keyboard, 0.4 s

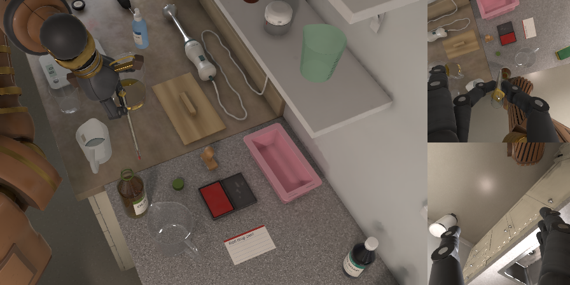R -275 927 -177, 0 100 0, 34 0 94, 126, tips 0 -75 145, 23 74 147, 0 74 147, -23 74 147. L -182 784 618, 26 96 14, 9 12 -99, 4, tips 0 12 144, 23 -88 140, 0 -9 146, -23 -88 140. Camera 1257, 1 83 56, 100 -1 0

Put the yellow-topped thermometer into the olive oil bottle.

L> a31 r5 s8 k4 q4 l1 x4 middle 0 -1 1
